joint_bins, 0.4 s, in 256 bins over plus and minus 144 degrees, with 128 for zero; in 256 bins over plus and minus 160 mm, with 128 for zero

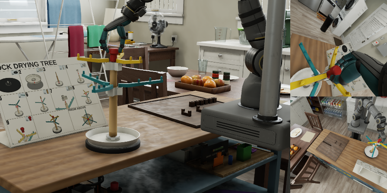R joints -50 13 -2 88 -4 43 8, 393 388 332, -1 0 -100, 73 68 -1, 27, tips 13 19 104, 18 58 105, 3 59 105. Torso joints 579. Base. Camera -714 1361 495, 68 -70 -21, -71 -70 2

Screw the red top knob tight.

115 136 119 118 112 146 170 40 128 128 128 128 128 128 128 128 128 128 128 128 128
